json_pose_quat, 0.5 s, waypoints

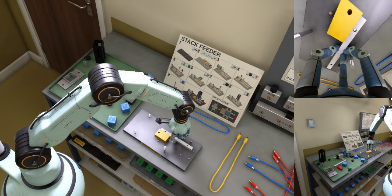R 437 -351 931, -4 0 -100, 100 -3 -4, 8, tips 0 -19 147, 7 5 144, -7 5 145. Base. Camera -181 -621 2104, 49 35 -80, 57 -82 -1
{"arm": {"position": [0.437, -0.351, 0.931], "rotation": [0.012, -0.716, -0.697, 0.015], "gripper": 0.008, "thumb": [0.000, -0.019, 0.147], "index": [0.007, 0.005, 0.144], "middle": [-0.007, 0.005, 0.145]}, "base": [0.000, 0.000, 0.000]}

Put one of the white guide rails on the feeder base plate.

{"arm": {"gripper": 0.029, "thumb": [0.000, -0.029, 0.147], "index": [0.019, 0.012, 0.146], "middle": [-0.020, 0.012, 0.146]}}
